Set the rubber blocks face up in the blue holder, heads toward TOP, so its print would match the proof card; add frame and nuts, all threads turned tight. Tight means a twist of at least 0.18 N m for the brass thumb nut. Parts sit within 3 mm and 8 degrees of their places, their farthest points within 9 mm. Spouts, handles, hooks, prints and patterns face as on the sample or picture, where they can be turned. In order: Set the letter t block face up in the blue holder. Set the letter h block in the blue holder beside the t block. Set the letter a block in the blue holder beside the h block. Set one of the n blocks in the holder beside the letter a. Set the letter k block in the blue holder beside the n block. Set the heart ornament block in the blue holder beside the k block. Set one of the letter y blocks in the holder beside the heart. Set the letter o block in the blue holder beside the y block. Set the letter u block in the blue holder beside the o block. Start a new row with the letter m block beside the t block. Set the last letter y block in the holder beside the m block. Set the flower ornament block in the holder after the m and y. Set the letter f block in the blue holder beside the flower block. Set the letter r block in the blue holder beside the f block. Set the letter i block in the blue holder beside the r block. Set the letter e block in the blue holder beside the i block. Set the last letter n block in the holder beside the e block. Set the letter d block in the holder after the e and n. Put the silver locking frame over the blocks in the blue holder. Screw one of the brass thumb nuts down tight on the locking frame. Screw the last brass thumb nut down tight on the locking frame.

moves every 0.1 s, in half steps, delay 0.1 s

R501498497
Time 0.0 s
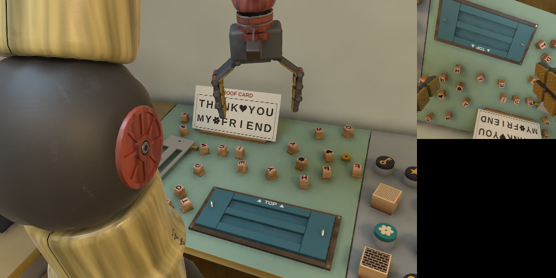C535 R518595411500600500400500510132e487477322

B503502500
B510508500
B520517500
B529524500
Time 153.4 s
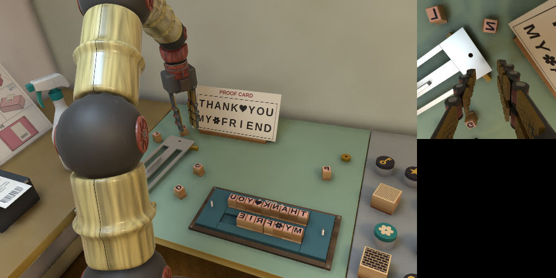C535 R468645490500600498589500546032e464530396

R479528554503522501500
R494526522503516501500
hold
hold
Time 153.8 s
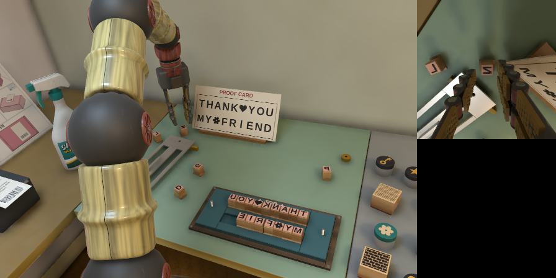C535 R463651503500600499595500532032e462539406

hold
hold
hold
hold
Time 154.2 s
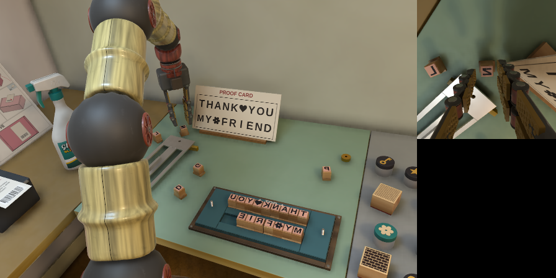C535 R463651503500600500595500532032e462539406

hold
R505496496
hold
hold
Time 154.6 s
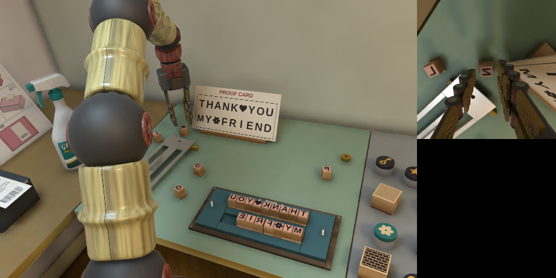C535 R463651503500600500595500532032e462539406

hold
R500504500
R500512500
R500520500
R502520499
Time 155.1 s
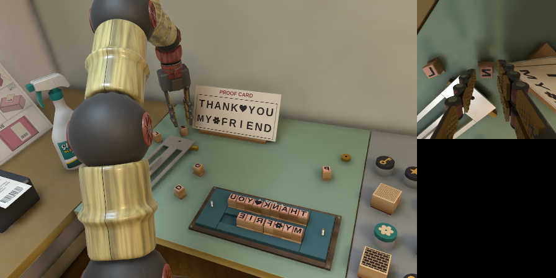C535 R463652503500600500595500532032e463540407

R501518497
R501514497
R501508497
hold
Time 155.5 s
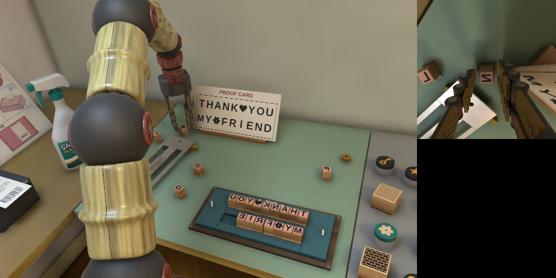C535 R463657503500600500595500532032e463542408

hold
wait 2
R501496497500498500486
hold
hold
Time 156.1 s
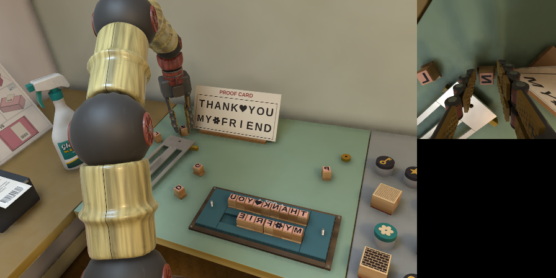C535 R463657503500600500595500533032e463542408

hold
hold
hold
R501494497
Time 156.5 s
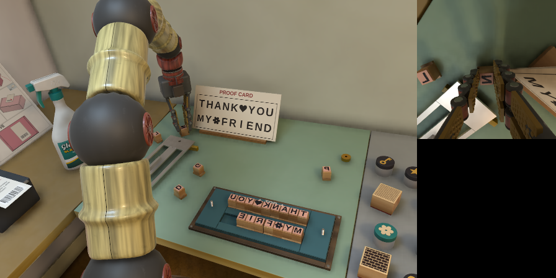C535 R463657503500600500595500533021e462542408

R501478497
R504456494
R509430479501492502500
R517420454501484502500
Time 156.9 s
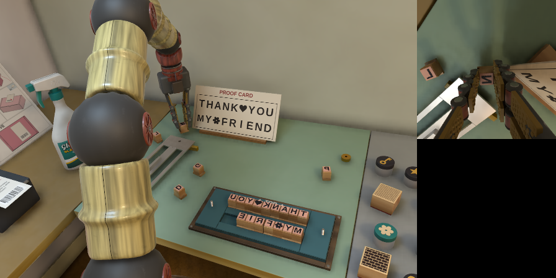C535 R463652503500600500594500533021e462540407

R531438418500480500500
R540468388500478500500
R543492371498474501500
R545496370498472501500
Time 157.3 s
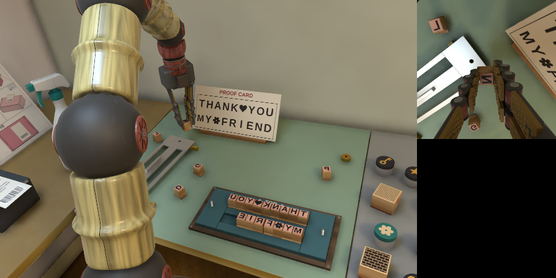C535 R469642486500600501589500546021e465528393

R545498370497472499500
R545498370497470499500
R545496368497468499500
R547496370498468501500
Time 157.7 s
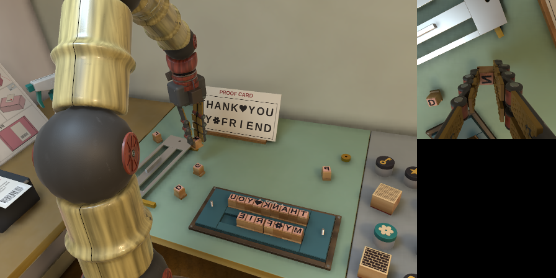C535 R478642461500600501578500563021e467518374

R547498370498470501500
R547498370497470499500
R545498370497470499500
R545498370497472499500
